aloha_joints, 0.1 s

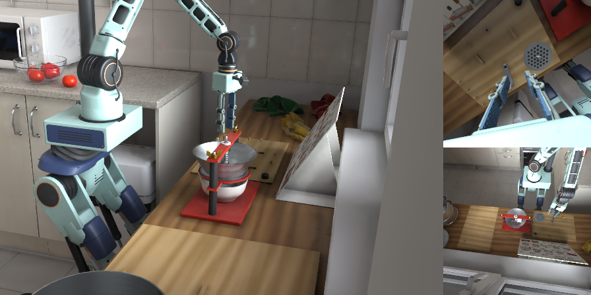R joints -72 29 -55 119 31 48 19, 397 184 135, 1 -1 -100, -34 -94 0, 43. Torso joints 345. Base. Camera 794 -1444 663, -23 91 -34, 97 26 3
[-1.264, 0.503, -0.958, 2.074, 0.549, 0.836, 0.327, 0.31, 0.345, 0.000, 0.000, 0.000]

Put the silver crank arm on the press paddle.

[-1.279, 0.571, -0.880, 2.056, 0.625, 0.792, 0.354, 0.31, 0.345, 0.000, 0.000, 0.000]
